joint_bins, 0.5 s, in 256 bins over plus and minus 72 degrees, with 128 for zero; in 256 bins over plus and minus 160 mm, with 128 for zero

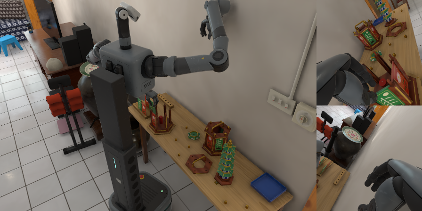R joints 69 83 -29 106 120 -86 -18, 520 -222 750, 1 -1 -100, 40 92 0, 38, tips 17 20 123, 26 74 125, 6 74 124, -13 40 67. L joints 16 63 -73 118 46 -20 -15, 336 100 191, 2 -11 -99, -27 96 -11, 10, tips 16 -33 124, 25 -59 125, 6 -60 124, -13 -42 57. Torso joints 926. Base. Camera -812 -994 1345, 60 54 -59, 65 -76 -4

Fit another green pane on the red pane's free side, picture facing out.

128 128 128 127 128 128 128 102 128 128 128 128 128 128 128 128 128 128 128 128 77 130 180 131 89 122 181 53 128 129 128 128 127 127 128 127 128 128 129 133 128 128 128 128
